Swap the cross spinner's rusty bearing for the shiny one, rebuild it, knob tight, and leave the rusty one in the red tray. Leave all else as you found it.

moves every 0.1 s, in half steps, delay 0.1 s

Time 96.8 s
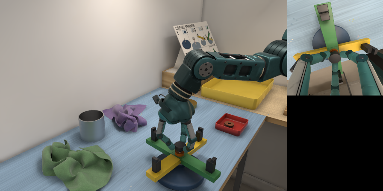C523 R527598383516599500599484505030t500476652i520512652m480512652e599538402

R500502502500568500500i491492495m510492495
R502502502500602500500i491493496m510492495
R502502502502620500500i491492496m510492495
R502502502502624498500i491493496m510492495
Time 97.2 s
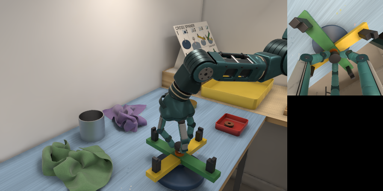C523 R527598383514599491586484452030t500476652i520511652m480512652e598537400

R502500502500622498500i491492496m510492495
R502500502500622500500i491492496m510492495
R502502502502624500500i491492496m510492495
R502502500502624500500i491492496m510491495
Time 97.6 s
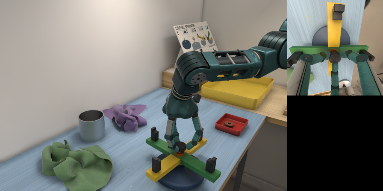C523 R527598383503599484518483403030t500477652i520512652m480512652e592531397

R502500500500624500500i491492495m510491495
R502500500500622498500i491492495m510491495
R502502500500622498500i491492496m510491495
R502500500500622498500i491492496m510491495
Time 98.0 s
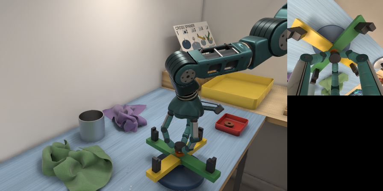C523 R527598383489599488436484425030t500477652i520512652m480512652e584522396

R502500500500624500500i491492496m510491495
R502502498498624500500i490492495m510491495
R500502498498624500500i490492495m510491495
R500500500498622500500i490492495m510491495
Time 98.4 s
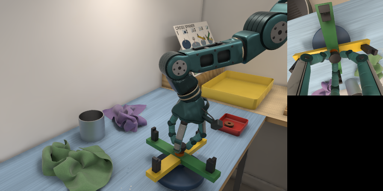C523 R527598383484599501401484503030t500477651i520512652m480512652e581519398

R500502500498622500500i490492495m510491495
R498502500498624502500i490492495m510491495
R498502500500624502500i490491495m509492495
R498500500500624502500i490492495m509492495
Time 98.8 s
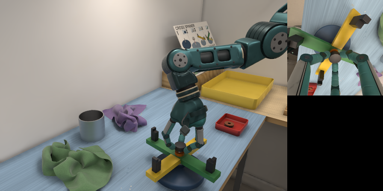C523 R527598383490599513440484578030t500477651i520512652m480512652e585525402

R498502502498624502500i490491495m509492495
R498502502498624502500i490491495m509492495
R498500502500624502500i490491496m509492496
R498502502500624502500i491491496m509492496
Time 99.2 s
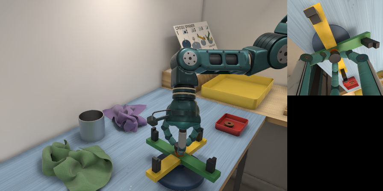C523 R527598383505599516522483596030t500476652i520512652m480511651e592533404

R497502504499624504500i491491496m509492496
R500502502501616504500i491491495m509492495
R498500502501574504500i491491495m509492495
R498500502501528504500i491491495m509492495
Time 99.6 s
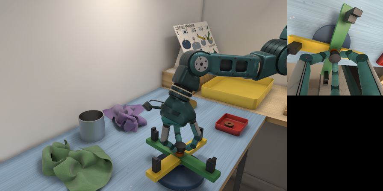C523 R527598383515599507586483547030t500476652i520511652m480511652e598537403

Ri491491496m509492496
R500500500500500502500i492492496m509491496
Ri492492496m509491496
Ri491491495m509491495
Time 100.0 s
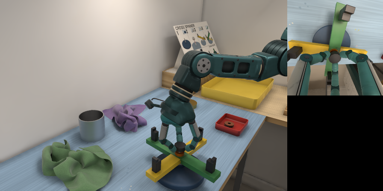C523 R527598383514599507589484543030t500476652i520511652m480512652e599538403

Rt500507498i493493497m507493497
R500500500502494500500t500502499i498498499m502498499
R500500500500486500500t500499500i501500500m499500500
R500500500500484500500t500499500i501501500
R500500500500478500500t500498500i501501500m499501500
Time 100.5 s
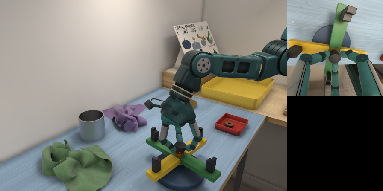C523 R527598383514599508587484547032t500475652i521512652m479512652e598538403

R500500500500440500500t500498500i502501500m498501500
R502500500500402500500t500498500i502501500
R502500500500382500500
R502500500500378500500
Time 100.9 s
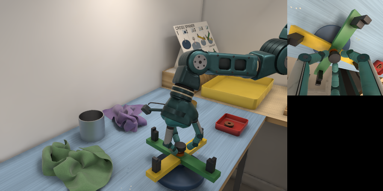C523 R527598383510599513561484578037t500472652i523513652m477513652e597537404

R500498500498376500500i502501500m498501500
R500500500498376500500t500499500
R500500500500378500500
R502500500500378500500
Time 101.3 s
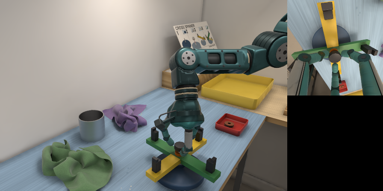C523 R527598384496599516478484596040t500472652i525514652m476514652e590531404

R502500502500376498500
R502500502500378498500
R500498500500378500500
R500498500500378500500
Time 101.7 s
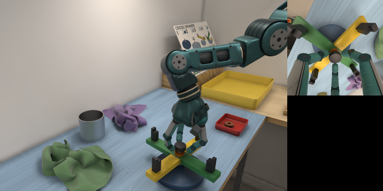C523 R527598384485599507411484543041t500471652i525514652m475514652e583522401

R500500502500378498500
R500500502502378500500
R500500500502376500500
R502500500502378500500
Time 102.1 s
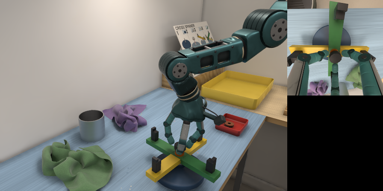C523 R527598384485599493411484458041t500471652i525514652m475514652e580518397

R498500500500378500500
R498502500500378500500
R498500500500376500500
R500500500500376502500
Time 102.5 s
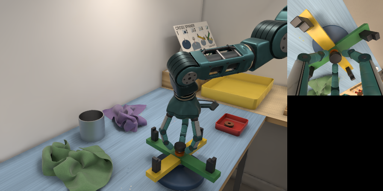C523 R527598384496599484475484404041t500471652i525514652m475514652e586525396

R500502500500378502500
R500502500502378502500
R500500498502378500500
R500500498500378500500
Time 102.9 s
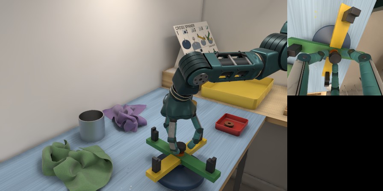C523 R527598383508599486550483415041t500471652i525514652m475514652e594533398

R498500498498376500500
R500502500498386502500
R498500502500428502500
R500500502500472502500
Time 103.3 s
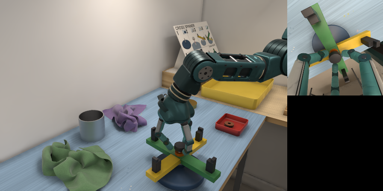C523 R527598383517599498597483485041t500471652i525514652m475514652e598537401

hold
hold
R500502500500506500500t500502500i498499500m502499500
R500504502500514500500t500504500i496498500m504498500
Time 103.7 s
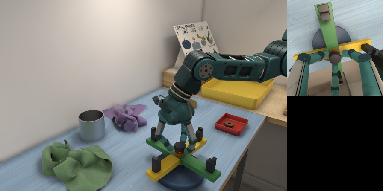C523 R527598383516599501599484506041t500471652i525514652m475514652e599538402

R500502500500516500500t500504500
R502500500500524500500t500504500i496498500m504498500
R502500500500560498500t500504500i496498500m499500500
R502500502500598498500t500501500i498499500m501500500
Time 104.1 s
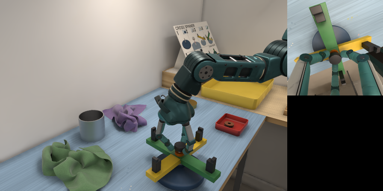C523 R527599383516599499599484494034t500475652i522512652m478513653e599538401

R502500502500618500500t500504498i496498498m506497498
R502500502500624500500t500507497i491495496m511494496
R502500502502624500500t500510496i488493494m513492494
R502498502502624500500i489494495
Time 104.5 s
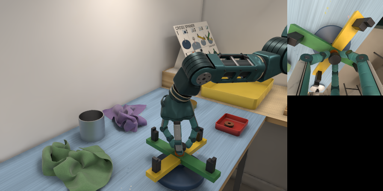C523 R527599383511599487566483427031t500476652i520511652m479512652e595535398

R502498502500622500500
R502498502500622498500
R502498500500622498500
R502498500500622498500
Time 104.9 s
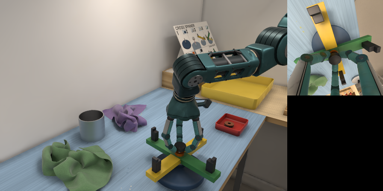C523 R527599383497599484485484403030t500477652i519511652m480512652e588527396

R502498500500624500500
R502498500498624500500
R502498500498624500500
R502498500498624500500
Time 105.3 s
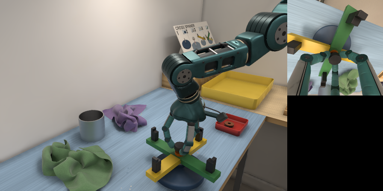C523 R527599383486599493415484450030t500477652i519511652m480512652e581518396

R500498500498624500500
R500498500498624500500
R500498500498624502500
R500498500498624502500
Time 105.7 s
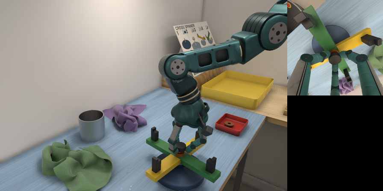C523 R527599383485599505404484524030t500477652i520511652m480512652e581520400

R500498500498624502500
R500498500498624502500
R500498502497626504500
R500498502499624504500
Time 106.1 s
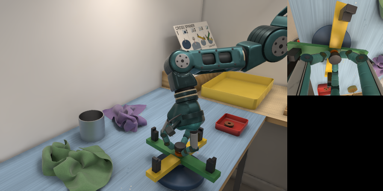C523 R527599383496599516468483593030t500477652i520511652m480511652e588529403

R500498502500624502500
R500498502500624502500
R500498502499626504500
R500498502499616504500
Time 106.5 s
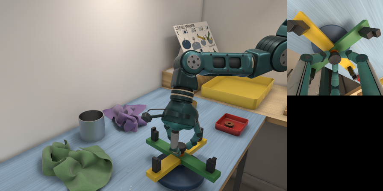C523 R527599383510598514552483583030t500476652i519511652m480511652e595536404

R500498500499574504500
R500498500
R500498500502506502500
hold
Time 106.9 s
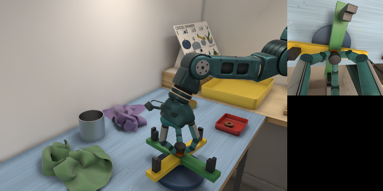C523 R527599383515599506589484543030t500476652i519511652m480511652e598538403

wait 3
R500496500m510493495
hold
R500496500
Rm510493495
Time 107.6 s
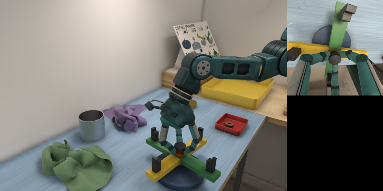C523 R527599383514599507589484543030t500476652i519511652m480512652e599538403

Rm510492495
Rm510492495
R500494500500496500500t500505499i495497498m505496498
R500494500500490500500t500499500i499500500m501500500
R500494500500486500500i501500500m499500500
R500496498500484500500t500499499i501501499m499501499
R502496500500460500500t500498499i501501499m499501499
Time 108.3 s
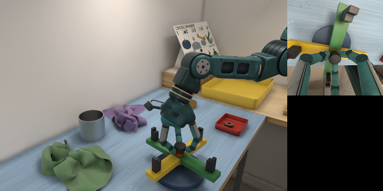C523 R527599383514599508587484547032t500475653i520512653m479512653e598538403

R504498501500420500500t500497500i502501499m498501499
R502500500500390500500i502501500m498501500
R502502498500378498500t500498500
R502502498500376498500t500499500m499501500
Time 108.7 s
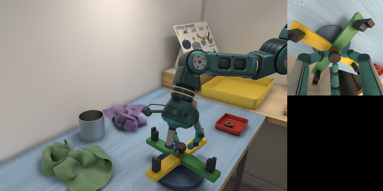C523 R527598383508599514552484584038t500472652i523513652m477513652e596537404

R502500500498376500500i502501500
R502500502498376500500m499501500
R500498502500378500500
R500498500500378500500
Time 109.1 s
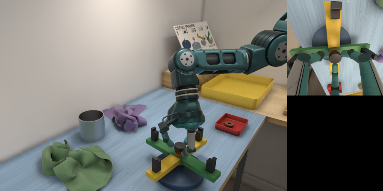C523 R528599384494599515467484593041t500471652i525514652m476514652e589530404

R502500500500378498500i500500501
R502500502500378498500
R500498502500376500500
R502498500500376500500
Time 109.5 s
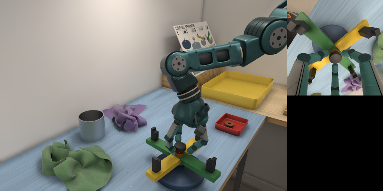C523 R527599384485599505407484533042t500471652i525515653m475514652e582521401

R502498500502378500500
R500500500502378500500
R498500502502376500500
R498500502500376500500
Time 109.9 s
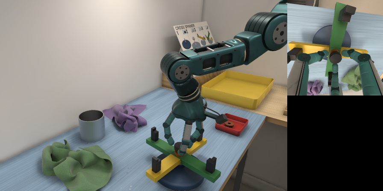C523 R527598384486599491416483449041t500471652i525514653m475514652e581519397

R500500500500378500500
R500500500502378500500
R498500500502378500500
R498500498500376500500
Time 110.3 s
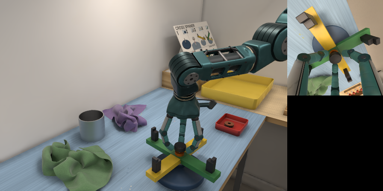C523 R527598384496599484476483404041t500471652i525514653m475514652e588527396

R500500498500378502500
R500502500500378502500
R500502500500378502500
R500500500500376500500
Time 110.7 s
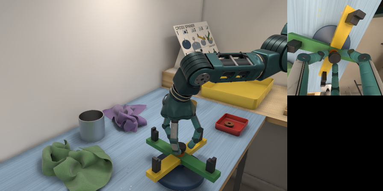C523 R527598383511599488567484428041t500471652i525514653m475514652e595534398

R500500498500376500500
R498500500500404502500
R498500502500452502500
hold
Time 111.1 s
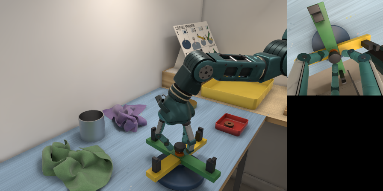C523 R527599383516599501599484501041t500471652i525514653m475514652e599538401

hold
hold
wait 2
R502502500
hold
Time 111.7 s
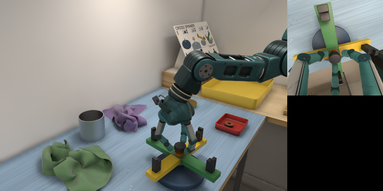C523 R527598384516599501599484506041t500471652i525514653m475514652e599538402

hold
hold
R500502500500506500500t500504501i495497500m503498501
R500502500500512500500t500509501
R500502500500516500500t500505500i495497499m504498500
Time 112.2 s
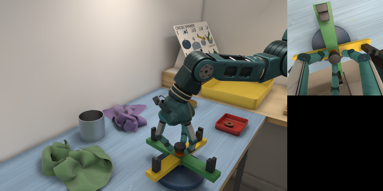C523 R527599383516599501599484506041t500471652i525514653m475514652e599538402

R502500500500524500500t500500499i496498500m505497500
R504500503500560500500t500505498i496498498m504498498
R504500503500598500500t500509497i492495496m508496496
R502500502500618500500t500513495i488493494m511493494
